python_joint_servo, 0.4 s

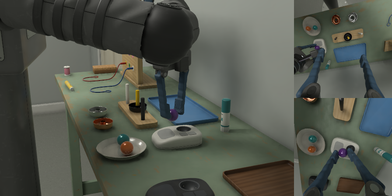R joints 77 23 -87 107 -139 111 -78, 447 -24 90, 1 0 -100, 81 59 1, 31. L joints 105 45 -90 124 -113 113 -145, 405 158 261, 0 0 -100, 12 99 0, 124. Camera 303 -968 421, 8 95 -30, 100 -8 -1
right.servo_j([1.339, 0.395, -1.520, 1.876, -2.428, 1.940, -1.357])
right.gripper.move(0.031)
left.servo_j([1.830, 0.787, -1.576, 2.160, -1.968, 1.975, -2.536])
left.gripper.move(0.124)

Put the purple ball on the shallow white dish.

right.servo_j([1.380, 0.461, -1.555, 2.092, -2.385, 1.941, -1.556])
right.gripper.move(0.025)
